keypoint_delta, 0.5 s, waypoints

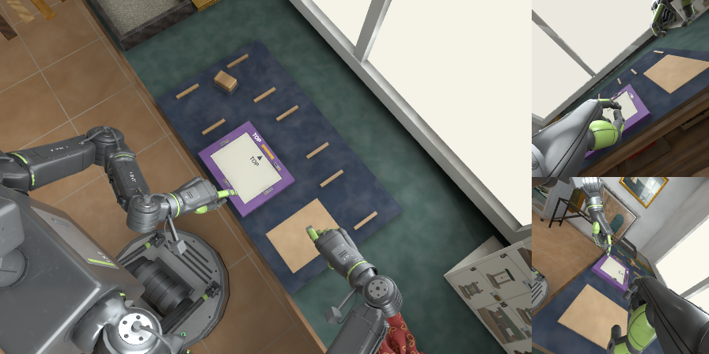R 124 923 116, -16 96 23, -55 -28 78, 30, tips 16 15 107, 16 78 108, 6 44 74, -10 40 66, -21 39 60. L -149 956 236, 16 98 10, -81 19 -56, 0, tips 33 -78 94, 29 -110 121, 5 -40 64, -10 -38 58, -22 -38 54. Base. Camera 1042, -1 95 31, 100 1 0

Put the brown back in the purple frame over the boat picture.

R498544497503502496498500503t499500500i500500500m500500500r500500500l500500500 L614515501493500469498503460t500500500i500500500m500500500r500500500l500500501 B500500500
